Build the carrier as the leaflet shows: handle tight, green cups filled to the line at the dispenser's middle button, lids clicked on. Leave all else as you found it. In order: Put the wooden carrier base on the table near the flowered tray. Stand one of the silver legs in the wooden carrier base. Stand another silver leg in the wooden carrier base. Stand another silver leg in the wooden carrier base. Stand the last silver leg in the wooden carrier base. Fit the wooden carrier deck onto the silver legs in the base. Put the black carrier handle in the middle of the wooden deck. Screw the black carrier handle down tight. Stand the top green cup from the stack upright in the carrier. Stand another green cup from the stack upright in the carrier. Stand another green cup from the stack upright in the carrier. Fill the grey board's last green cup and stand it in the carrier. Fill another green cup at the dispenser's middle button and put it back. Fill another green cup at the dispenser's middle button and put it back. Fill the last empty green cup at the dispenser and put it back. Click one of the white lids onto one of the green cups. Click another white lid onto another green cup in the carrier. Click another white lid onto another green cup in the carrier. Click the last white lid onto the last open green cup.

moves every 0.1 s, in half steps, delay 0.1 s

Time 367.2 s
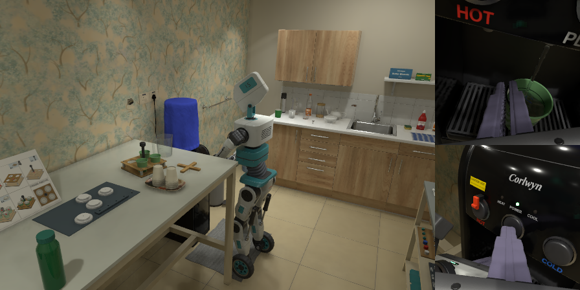C520 R473788890405527488487500599000e585722932 L454823890422545544532468589007e505735813

R504500499
R515500495
R518500491
R518500493
R520502489
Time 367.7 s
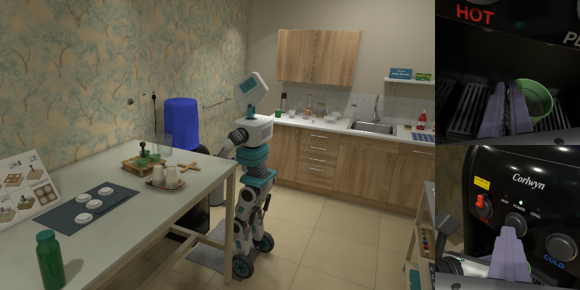C520 R476788888405527488488500599000e587723933 L454823890422545544532468589007e505735813

R520500489
R513500494
hold
hold
hold
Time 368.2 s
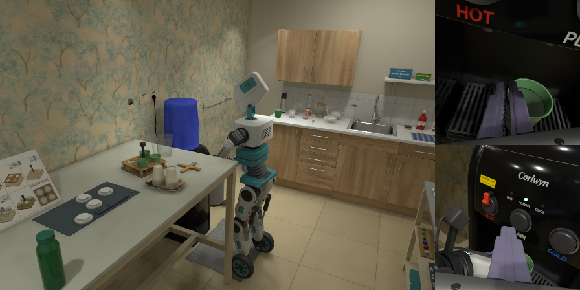C520 R479788887405527488488500599000e589723933 L454823890422545544532468589007e505735813

R529500509500498500500 L519494493
R558500527e540478524 L539490487
R565500557e550468529 L557484480
R554498583e552462530 L573478477
R552500597e548458529 L587468481502504500500
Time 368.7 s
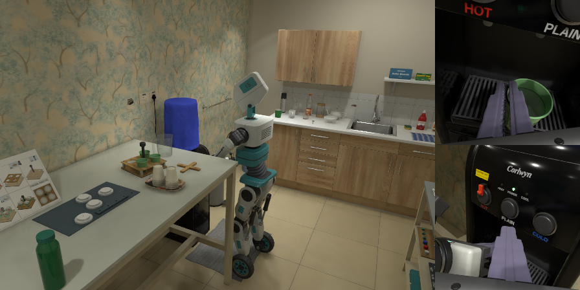C520 R490788896405528487487500599000e596719937 L464821887423546544532468589007e501735810

R551500599 L595454493502510502500
R552500597 L588432520502520502500
R552500597 L577412548500530502500
R552500597 L565402565500536502500
R550500594 L562398572502538502500e457442525
